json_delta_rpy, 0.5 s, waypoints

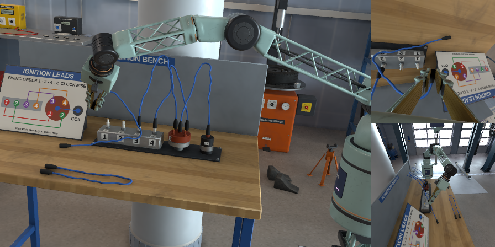R 1182 70 190, 33 -54 -78, 94 9 33, 17. Base. Camera 604 1558 692, 12 -93 -34, -99 -15 7

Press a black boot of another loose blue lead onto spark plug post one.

{"arm": {"position": {"x": -35.6, "y": -15.7, "z": 13.5}, "rotation": {"roll": -13.6, "pitch": 14.5, "yaw": 5.2}, "grip": 0.00}, "base": {"forward": 0.1, "left": 0.0, "turn_left": 0.0}}
